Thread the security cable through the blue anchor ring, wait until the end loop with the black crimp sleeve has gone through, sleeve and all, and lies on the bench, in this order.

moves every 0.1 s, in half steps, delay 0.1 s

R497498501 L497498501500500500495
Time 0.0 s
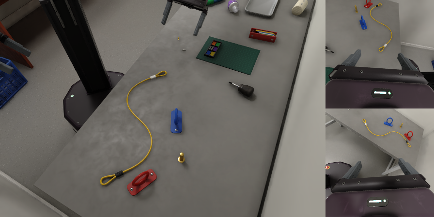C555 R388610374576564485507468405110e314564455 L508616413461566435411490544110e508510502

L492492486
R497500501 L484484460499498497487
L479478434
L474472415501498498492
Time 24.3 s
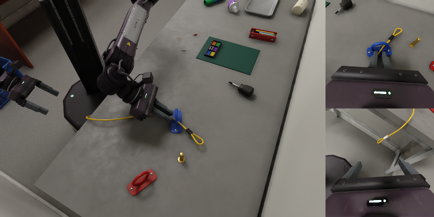C555 R387663373576564485507468405110e314617456 L500648344573566483478500403017e481596439

hold
L494490503500500500509
L480472507500502500500
L475456506501510503514
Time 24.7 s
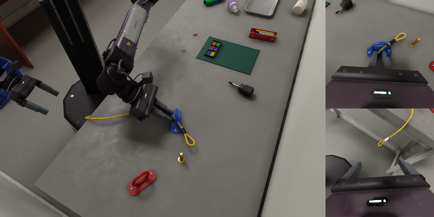C555 R387663373576564485507469405110e314617456 L499647344573566483478500403014e481595439

L486446504501520505500
L497442501502528508519
L504446498505532508500
L510460492505534508500
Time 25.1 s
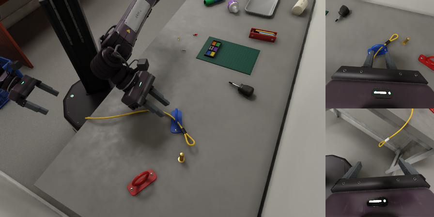C555 R387663373576563485507468405110e314617456 L496638344569568476467500406033e485596445

L514480485503532506500
L517494482504532505503
L521498480505534503500
L521502480504534505500
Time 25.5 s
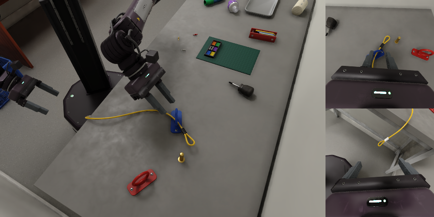C555 R387663373576564485507468405110e314617455 L499631341556573461442501419036e483601452

L520502482506532506500e462524498
L520502482506532506504e460520488
L520502482504534505500e468510483
L520502482504534505500e475502476
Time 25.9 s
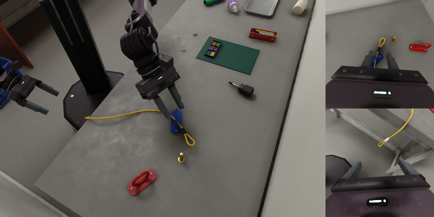C555 R387663373576564485507468405110e314617455 L503631337543577453425502434040e475606452

L519500483504532505500e481496470
L515500486505526503500e488492470
L511500490503520502500e495490474
L506498494501514503500
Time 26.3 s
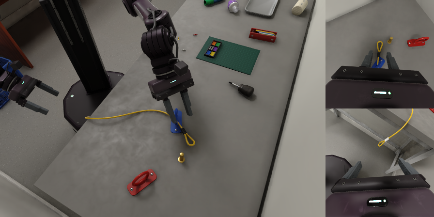C555 R387663373576564485507469405110e314616455 L508632332527580447410501457040e471606446

hold
hold
hold
hold
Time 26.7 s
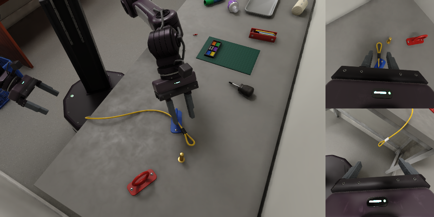C555 R387663374576564485507468405110e314616456 L509632331522581445407500462040e470605444

L500512500498490499497
L503526499498480499493
L504536498498474499500
L503538495497470498491
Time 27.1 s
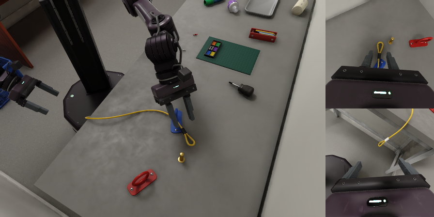C555 R387663374576564485507468405110e314616456 L509636331528580447412500453040e471605446

L504538498497474498500
L502536501497482498500
L499536502
L499534502
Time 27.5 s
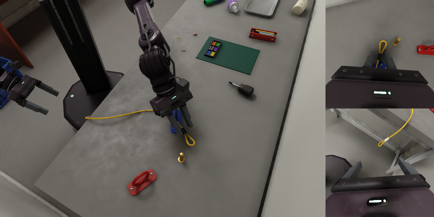C555 R387663373576564485507468405110e314616456 L510645330537579451421500439031e474605446

L499520502
hold
hold
L499496502500500500469
hold
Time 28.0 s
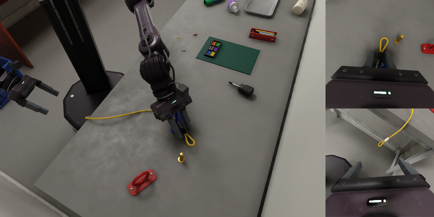C555 R387663373576564485507468405110e314616456 L510649330537579451421500439031e474605446

hold
hold
hold
hold
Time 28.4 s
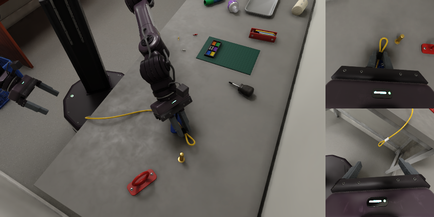C555 R387663373576564485507468405110e314616456 L510649330537579451421500439013e474605446

hold
hold
hold
hold
L519488495
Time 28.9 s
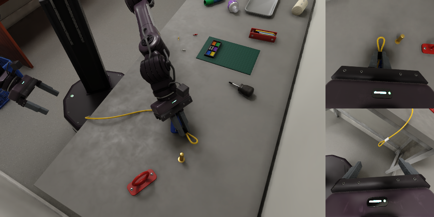C555 R387663374576564485507468405110e314616456 L510649330537579451421500439012e474605446

L544478493
L564486501503500502500e510482476
L577498508505500503500e512478475
L578502509e519472476
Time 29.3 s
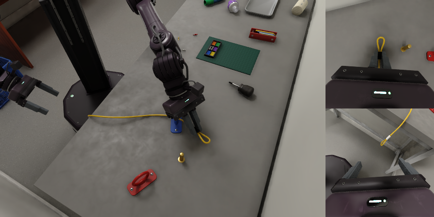C555 R387663373576564485507468405110e314617456 L521647330536580452421500439011e475602443

L580504510503500502500e522466474
L576512510503502502500
L570514507503502502500
L560512505
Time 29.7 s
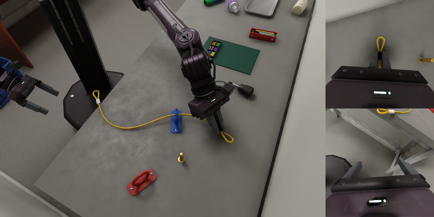C555 R387663374576564485507468405110e314617456 L536649331535582454420500440011e480595438

L545508506502500501500
L523504504
L505498503
hold
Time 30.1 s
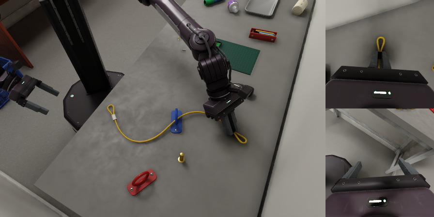C555 R388663373576564485507468405110e314617456 L547652331534583455420500440011e484587432

hold
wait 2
L496496502
L494494503
hold
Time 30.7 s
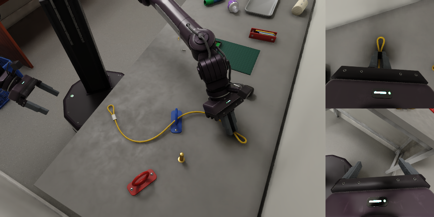C555 R387663373576564485507468405110e314617456 L547652331534583455420500440011e484587432

hold
hold
L498498503500500500519
hold
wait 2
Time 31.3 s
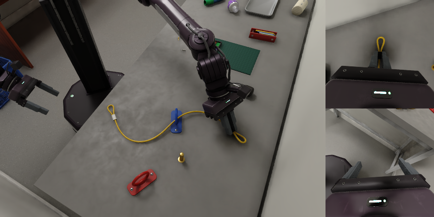C555 R387663373576564485507468405110e314617456 L547652332534583455420500440011e484588433

hold
hold
L494484506500500500503
L490462513
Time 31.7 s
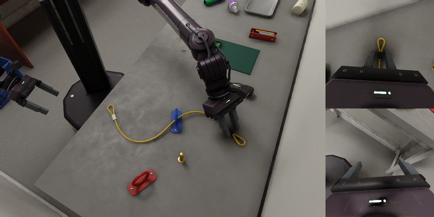C555 R387663373576564485507468405110e314617456 L547651332534583455420500440030e484588433

L484442519498500499503
L481430524497500498500e497530533
L478426529493500496512e493536540
L471426537487500490500e492544558
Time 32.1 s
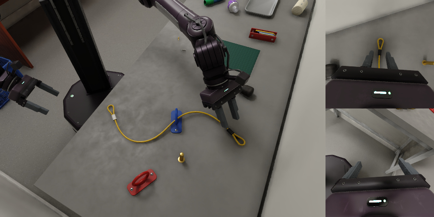C555 R387663374576564485507468405110e314617456 L544640335535582454420500440036e484594440

L470428543480500486512e491546571
L468430542477500484500e492538577
L471440537479500485505e495526567
L477454528484500488500e498516550
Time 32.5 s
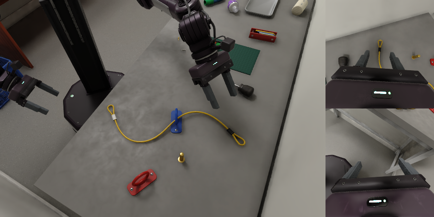C555 R387663374576564485507468405110e314616456 L539627343541573446420500440060e482603455

L485472517491500492500
L493488508
hold
hold
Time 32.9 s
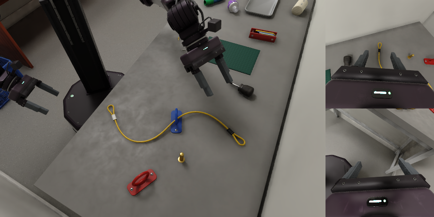C555 R387663374576564485507468405110e314616455 L535618348546564439420500440066e481606463

hold
hold
L500498500
hold
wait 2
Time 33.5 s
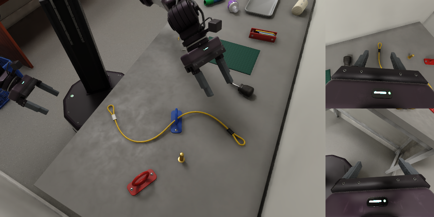C555 R387663374576564485507468405110e314616455 L535618347546564439420500440066e481606463

hold
hold
hold
hold
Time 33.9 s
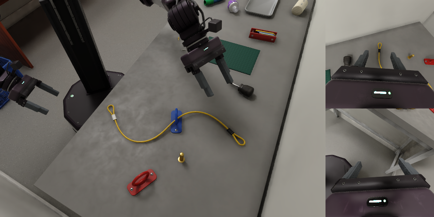C555 R387663374576564485507468405110e314616455 L535618347546564439420500440066e481606463

hold
hold
hold
hold
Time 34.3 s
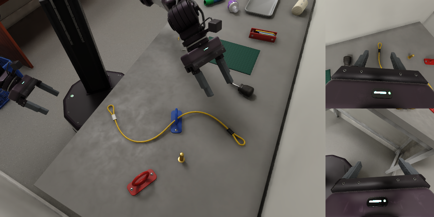C555 R387663374576564485507468405110e314616455 L535618347546564439420500440066e481606463

hold
hold
hold
hold
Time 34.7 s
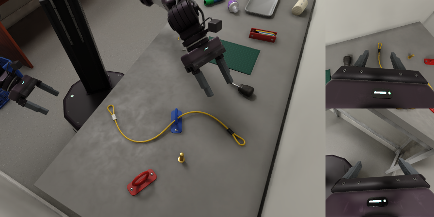C555 R387663374576564485507468405110e314616455 L535618347546564439420500440066e481606463

done
